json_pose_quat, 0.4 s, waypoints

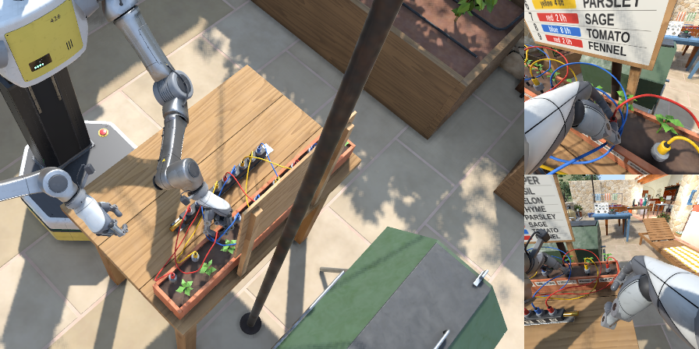R 629 -168 203, 20 54 -82, 94 -34 0, 13, tips 16 30 122, 18 72 124, 6 46 80, -11 44 72. L 829 23 122, 38 -42 -82, -70 -71 4, 0, tips 18 -41 123, 19 -63 124, 7 -49 67, -11 -46 60. Base. Camera 1230 -450 1708, -25 41 -88, 72 69 11
{"right": {"position": [0.629, -0.168, 0.203], "rotation": [0.174, -0.779, -0.548, -0.248], "gripper": 0.013, "thumb": [0.016, 0.030, 0.122], "index": [0.018, 0.072, 0.124], "middle": [0.006, 0.046, 0.080], "ring": [-0.011, 0.044, 0.072]}, "left": {"position": [0.829, 0.023, 0.122], "rotation": [0.129, 0.885, -0.357, 0.268], "gripper": 0.000, "thumb": [0.018, -0.041, 0.123], "index": [0.019, -0.063, 0.124], "middle": [0.007, -0.049, 0.067], "ring": [-0.011, -0.046, 0.060]}, "base": [0.000, 0.000, 0.000]}

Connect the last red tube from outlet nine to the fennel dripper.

{"right": {"position": [0.628, -0.168, 0.204], "gripper": 0.014, "thumb": [0.017, 0.030, 0.122], "index": [0.018, 0.071, 0.123], "middle": [0.006, 0.047, 0.080], "ring": [-0.011, 0.043, 0.071]}, "left": {"position": [0.828, 0.022, 0.118], "rotation": [0.130, 0.885, -0.358, 0.268], "thumb": [0.021, -0.069, 0.108], "index": [0.025, -0.037, 0.106]}}
